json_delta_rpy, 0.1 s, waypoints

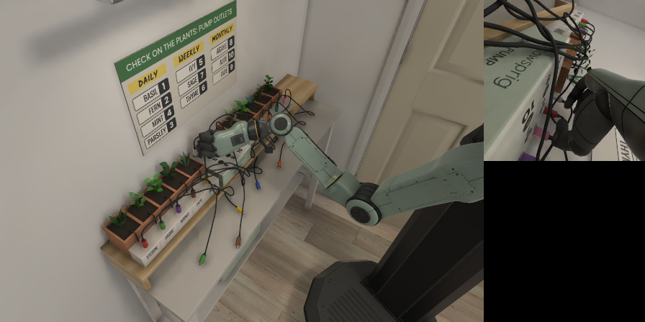R 407 -656 191, 33 -89 -31, 94 34 4, 13, tips 22 33 129, 23 78 131, 8 53 90, -13 48 80. Base. Camera 733 48 884, -39 -57 -72, -83 56 0

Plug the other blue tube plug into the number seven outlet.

{"arm": {"position": {"x": -26.7, "y": 53.3, "z": 39.4}, "rotation": {"roll": 6.9, "pitch": 0.8, "yaw": -8.4}, "thumb": {"thumb_x": 0.0, "thumb_y": 1.1, "thumb_z": 0.0}, "index": {"index_x": -0.6, "index_y": 1.7, "index_z": 0.0}, "middle": {"middle_x": 0.0, "middle_y": 0.1, "middle_z": 0.2}, "ring": {"ring_x": 0.0, "ring_y": 0.3, "ring_z": 0.4}}}
